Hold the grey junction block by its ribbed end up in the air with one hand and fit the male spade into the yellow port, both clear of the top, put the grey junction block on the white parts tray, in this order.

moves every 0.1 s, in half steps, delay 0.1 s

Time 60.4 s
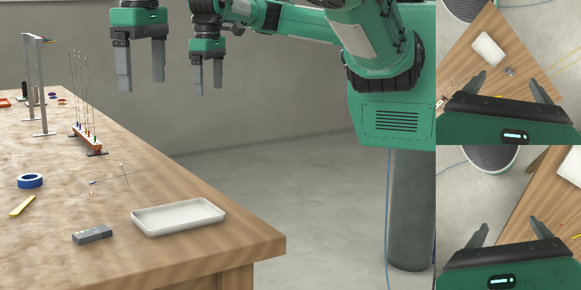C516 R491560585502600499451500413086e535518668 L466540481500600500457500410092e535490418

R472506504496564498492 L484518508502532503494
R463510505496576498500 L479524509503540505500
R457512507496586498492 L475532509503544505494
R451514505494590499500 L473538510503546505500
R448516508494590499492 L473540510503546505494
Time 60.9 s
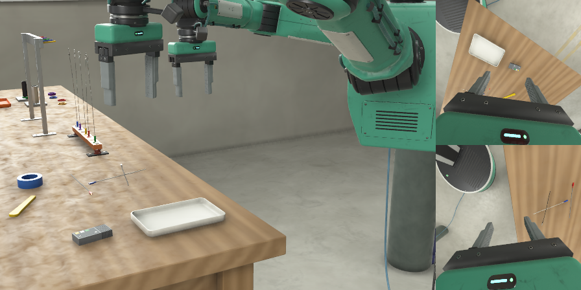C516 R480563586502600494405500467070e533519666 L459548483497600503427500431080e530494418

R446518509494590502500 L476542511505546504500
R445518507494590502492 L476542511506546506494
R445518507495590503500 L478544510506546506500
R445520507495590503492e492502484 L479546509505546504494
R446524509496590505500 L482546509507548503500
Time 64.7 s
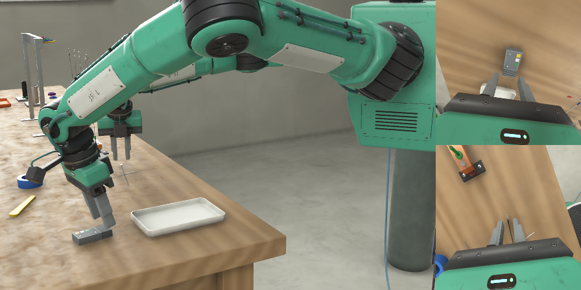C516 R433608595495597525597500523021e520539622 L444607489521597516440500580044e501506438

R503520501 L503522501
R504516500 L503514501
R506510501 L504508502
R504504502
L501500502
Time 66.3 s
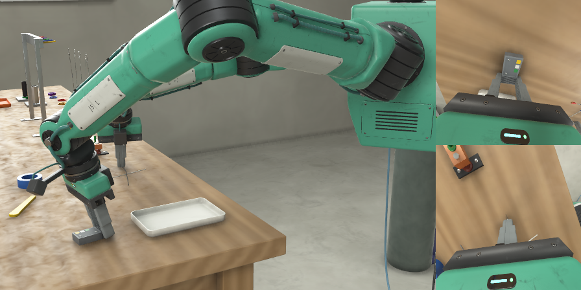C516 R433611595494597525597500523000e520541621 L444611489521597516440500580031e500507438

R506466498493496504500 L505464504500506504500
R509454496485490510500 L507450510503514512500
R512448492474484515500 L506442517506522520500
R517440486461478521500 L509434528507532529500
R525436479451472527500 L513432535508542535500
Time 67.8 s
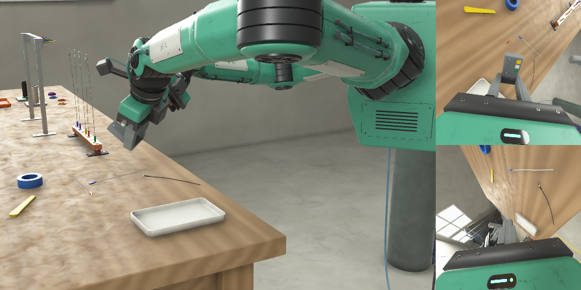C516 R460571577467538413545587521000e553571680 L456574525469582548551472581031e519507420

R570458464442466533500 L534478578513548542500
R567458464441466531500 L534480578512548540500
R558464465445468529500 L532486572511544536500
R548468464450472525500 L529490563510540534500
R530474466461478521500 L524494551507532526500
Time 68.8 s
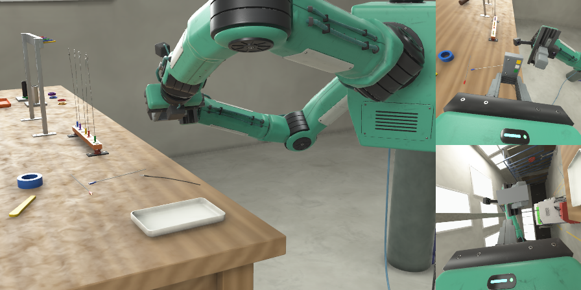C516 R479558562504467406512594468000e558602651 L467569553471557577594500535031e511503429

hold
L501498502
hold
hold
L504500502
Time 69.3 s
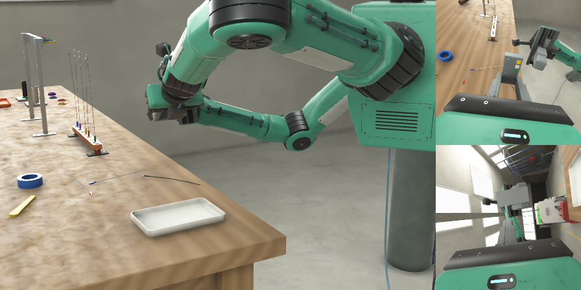C516 R479558562504467406512594468000e558602651 L467569553471557577594500535031e510503429

hold
hold
hold
R502502506509500499520 L503498498497500502500e499488506
R501508513521500499500 L503500493493498500500e499476510
R496520524537498495500 L506500487486494500500e503462515
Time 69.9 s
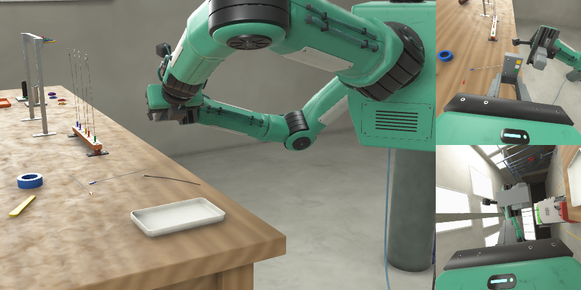C516 R479558562504472404513595473012e557600655 L467570552471558576594501535031e511501429

R488534529554498491500 L507500481478492500500e504456517
R477546531566498491500 L508500476476492499500e505460516
R467556531570498490500 L509502473475492497500e505464516
R460560526572498489500 L508502471476492499500e505466516
R458560523573498488500 L506500472476492499500e505464518
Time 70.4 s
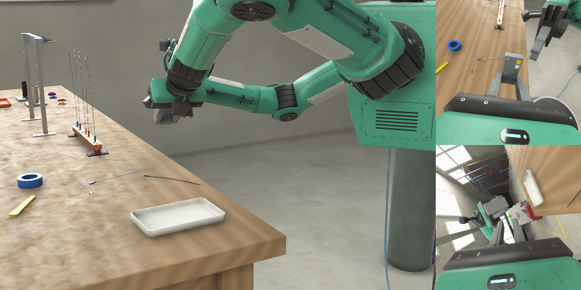C516 R472571569506525403521594525020e546575669 L468570546467572561591507541031e513492432

R459560517573498488500 L508500471475492497500
R458560516574498490500 L508500471475492497500
R460558512573498491500 L507500474476492499500
R462558511573498491500 L506498477478492500500
R464558507573498488500 L505498482483494499500
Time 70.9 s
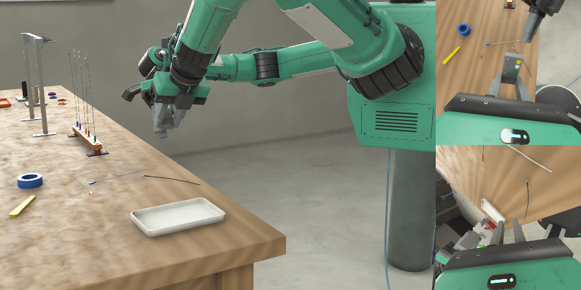C516 R461588573514579440528555578020e529549656 L469571539464584541588516545031e515482437

R469556503572498489500 L505498490488496500500
R478548500561498491500 L504498495
R487540499549498495500 L504498500497500499500
R494526499529498498500 L504498502
R501516497513498499500
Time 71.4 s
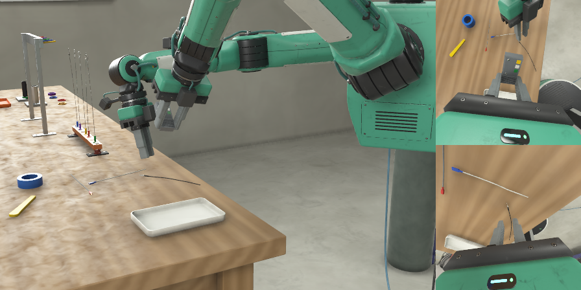C516 R453601574523597491529502596020e521540629 L470571536464587533587519546031e515479440

R502508499
R503504498
R504500500501500502500
hold
hold
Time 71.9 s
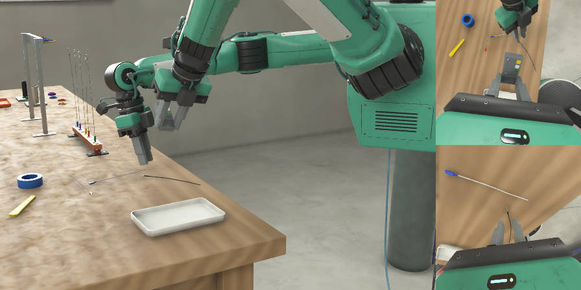C516 R453603573523597494528500596020e520540627 L470571536464587533587519546031e515479440

R504508500499498498500
R506520501
R507526500499496498500
R506524501
R504522500
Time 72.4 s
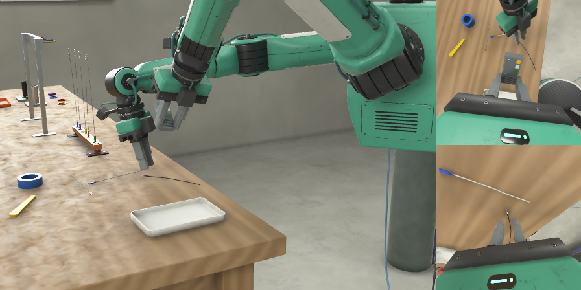C516 R454607573524597494526500596020e521543625 L470571536464587533587519546031e515479440

R504520500
R504516500
R504510502
hold
hold
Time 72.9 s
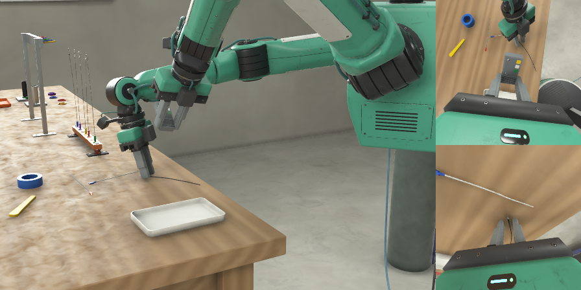C516 R454612573524597493526500596020e521545625 L470571536464587533587519546031e515479439

hold
R501502502500500500480
hold
hold
hold
hold
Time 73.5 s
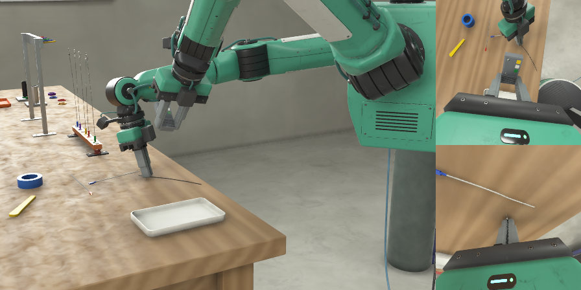C516 R454612573524597493526500597002e521545624 L470571536464587533587519546031e515479440

R505502504
hold
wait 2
R504494502
R504484502498498501500
R506464498494494502500
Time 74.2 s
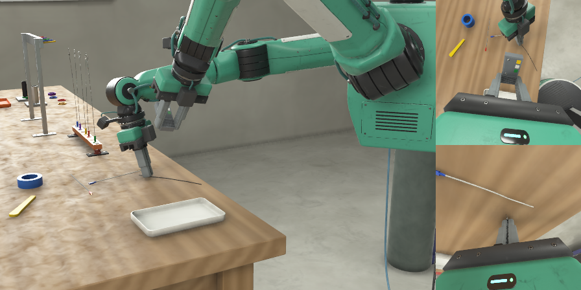C516 R454611573524597493526501597002e521545626 L470571536464587533587519546031e515479440

R509446496487488501500
R516432495478480502500
R523422492469472503500
R535420487463468502500
R543422482461466502500
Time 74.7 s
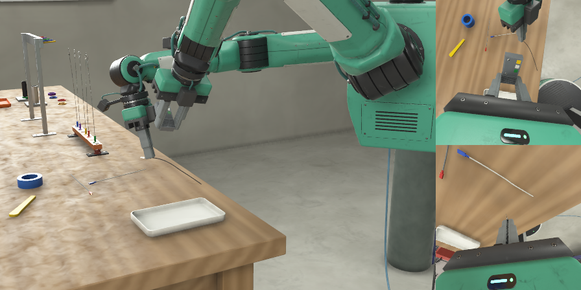C516 R458595571523595479508519598002e522540638 L470571536464587533587519546031e515479439

R551428479462466503500
R556434476462466503500
R563440471461464502500
R565442468461464502500
R562446460462466503500
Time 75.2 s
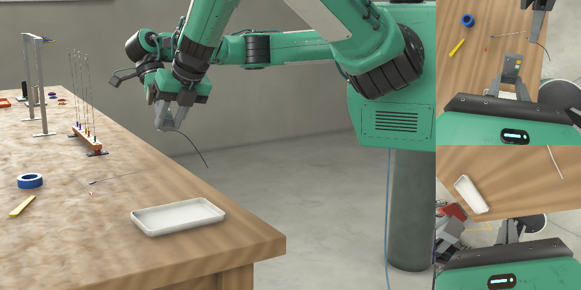C516 R472577565531584456477552583002e526543650 L470571536464587533587519546031e515479439

R555448452463466502500
R535454451466470503500
R514462455472476501500
R501474468483484499500
R495482482491492501500
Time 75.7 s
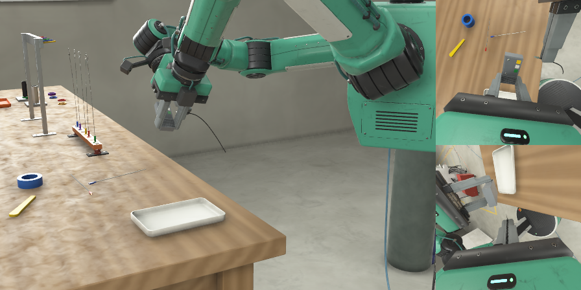C516 R480565553543570443457572555002e525547645 L470571536464587533587519546031e515479439

hold
R502496499
hold
hold
hold
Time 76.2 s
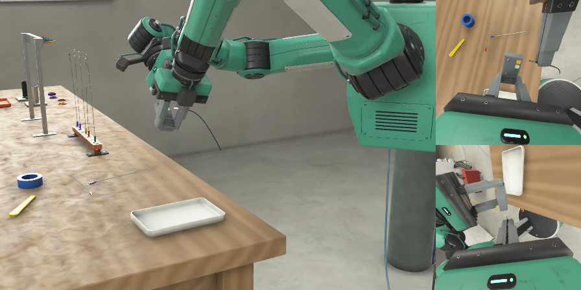C516 R479564551544569442456572553002e524546643 L470571536464587533587519546031e515479440

hold
R504498502
hold
hold
hold
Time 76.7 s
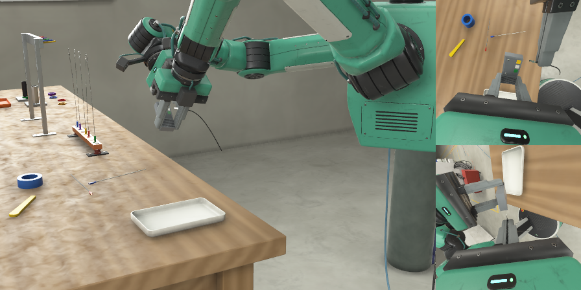C516 R480564551544569442456572553002e524546644 L470571536464587533587519546031e515479439

hold
R499496498507498500500
R495494496512496500500
R494494494513496501500
R495496496510496501500
R496496498506498501500
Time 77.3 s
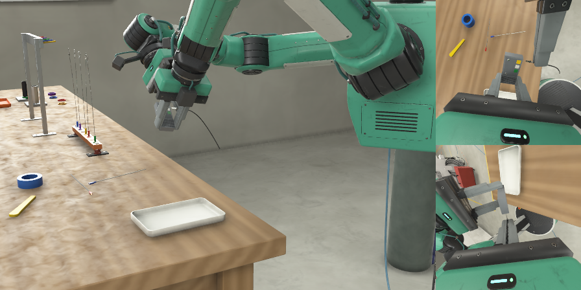C516 R478563550545573449454568557002e522542638 L470571536464587533587519546031e515479439

R496498498
R498496497
R499496498
L503498501
R500498500
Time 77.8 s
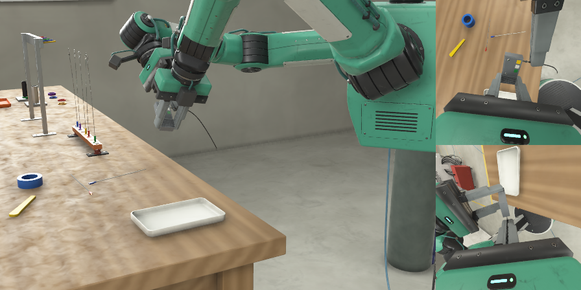C516 R477563549545574450454567558002e522541637 L470571536464587533587519546031e515479439

hold
hold
R500496500
R497496499
R493494497500500500500
R491494494
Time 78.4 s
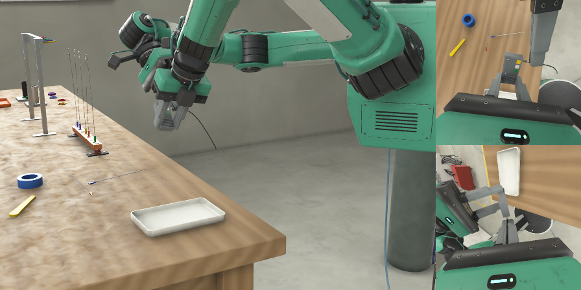C516 R476563549546574450454567558002e522540635 L469571536463587533586519547031e515479439

R488494493
R488494493498500501500
R488494493
R488494493
R490494495501500502500
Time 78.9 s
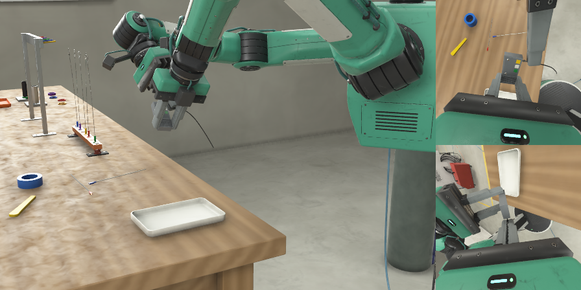C516 R474562548547573452454568557003e521539631 L469571536463587533586519548031e515479439

R492494495
R493494497500500500500
hold
R496496498498504504500
R499496498496508505500 L510500505500506500500
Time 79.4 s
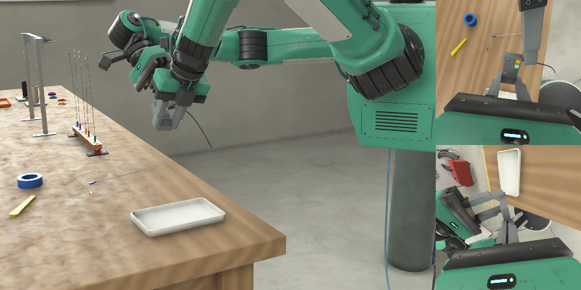C516 R473562547549574454454567557002e520537628 L469571536463587533586519548031e515479439

R504498502496506505500
R509500503
R513500506
R514502507498502501500
R514502507
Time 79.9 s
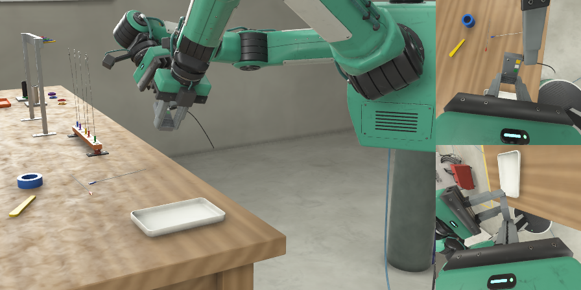C516 R474562548546574451454567558002e521539634 L470571536464587534587518545031e515479439

R513500508500500500500
L499496498
R508500505
hold
hold
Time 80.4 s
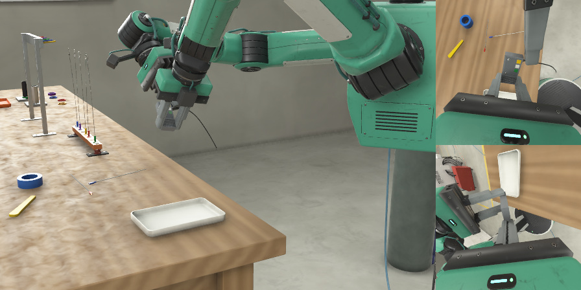C516 R476562549545574450454567558002e522540635 L470571537464587534588519544031e515479439

hold
hold
R504498502
R498498501
R494498499501496502500
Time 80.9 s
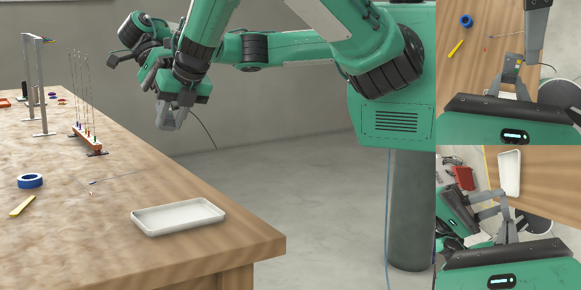C516 R475562549545574450454567558002e521540634 L470571537464587534588519545031e515479439

R493498497
R493496497
R492496498498500501500
R492496498
R493496497499500503500
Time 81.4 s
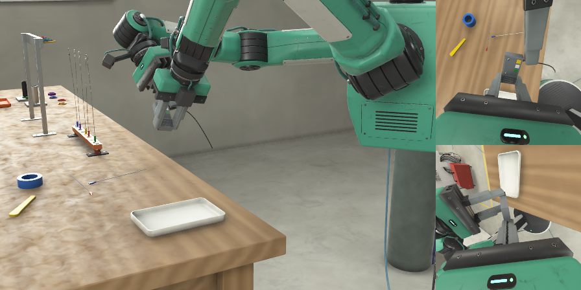C516 R473562548546574451452567556002e521539631 L469571536463587533586518547031e515479439

hold
hold
hold
hold
R500498500498504501500
R504498502498506501500
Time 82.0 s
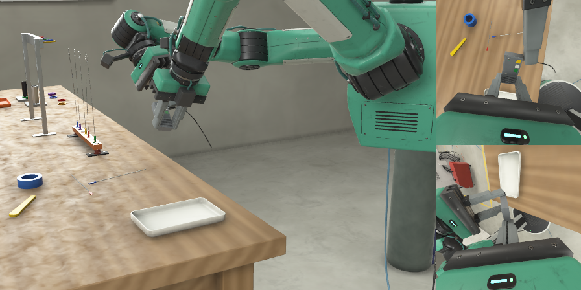C516 R473562548547574452451567556002e521538631 L469571536463587533586518548031e515479439

R508500505498506501500
R510500505500506500500
R509500503
R507500503
R507500503
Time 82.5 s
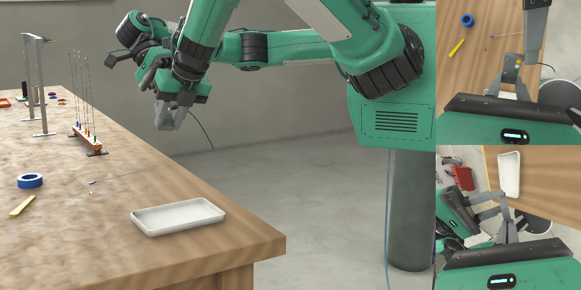C516 R475562548545574450454567558002e521540634 L470571536464587533587519545031e515479439

hold
hold
hold
R504498502
R501498502501500497511
hold
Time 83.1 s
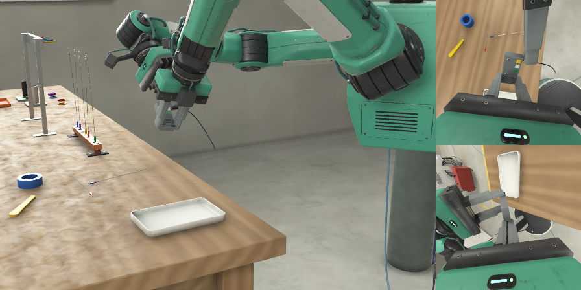C516 R474562548545574450454567558005e521540634 L470571536464587533587519545031e515479439

R503498501500500500500
hold
R502496503
R502492511
R502486522 L503500501
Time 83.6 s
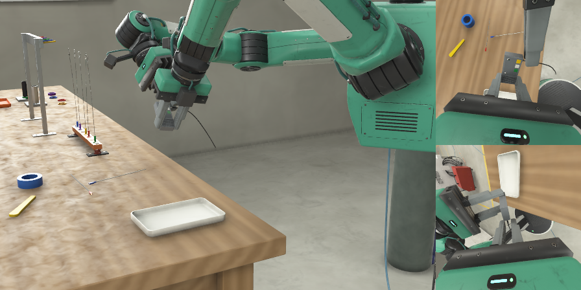C516 R474562550545574450454568558013e521539634 L470571536464587534587518546031e515479439

R503480534 L503504491495496496500
R503480541500500500527 L506512477491494489500
R504482547 L509522456483488480500
R505486549 L514530434477484472500
R507490551 L518534421473482470500
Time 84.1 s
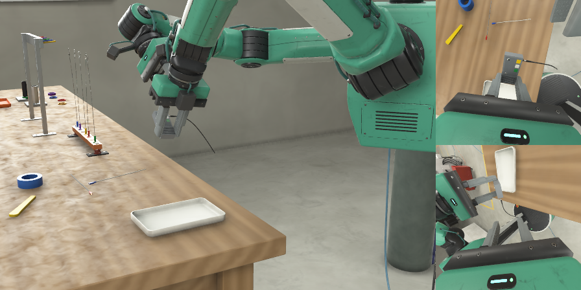C516 R474558560545574450455567558040e523538642 L471576527474594521585512551031e515479439

R507494548 L519540416472482468500
R508494545 L519546416472482468500
R506494539 L520552420472482468500
R505494526 L518560429472482468500
R503496515 L517566439472482468500
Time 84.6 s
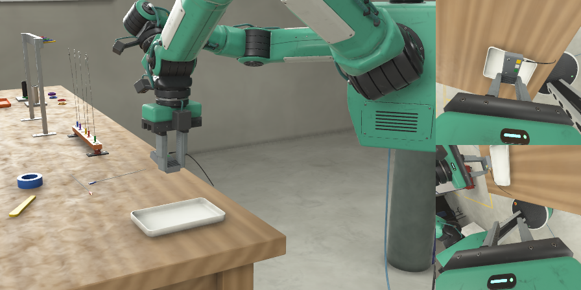C516 R475556570545574450455568558040e525538650 L476589505502600494578502563031e512481441

L516570454478486474500
L512566471485490481500
L507550486492494491500
L504530495496498498500
L503512501
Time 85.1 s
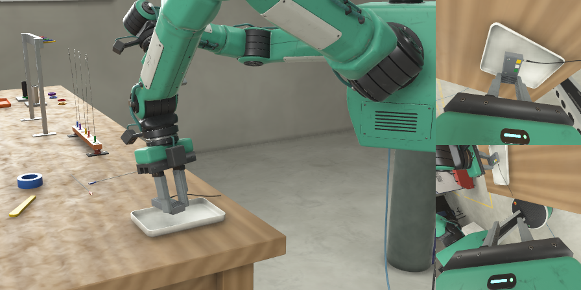C516 R475556571545574450455568558040e526538650 L478605498518597482572499569031e502487448

hold
R504498502
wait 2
L503506501
L503514501
L501518502499500498500
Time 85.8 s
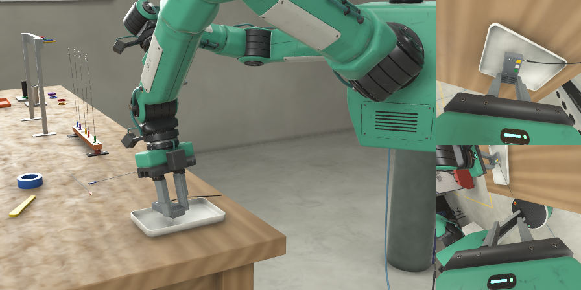C516 R475556571545574450455568558040e526538651 L478606498518597482572499569031e501488449

L501516502e484508515
Re498506494 L503512501e487506513
L503506501e493504507
L503502501
hold
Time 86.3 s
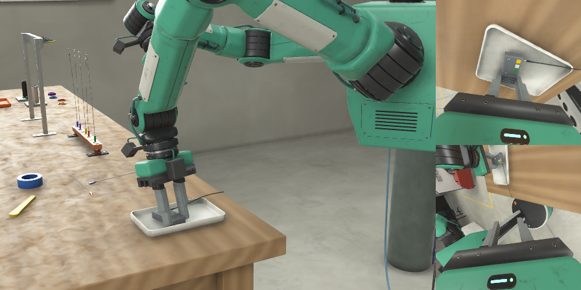C516 R475556571545574450455567558040e526539650 L478610498519596482572499569031e499489451

hold
L503498501500500500517
hold
hold
hold
L503490501
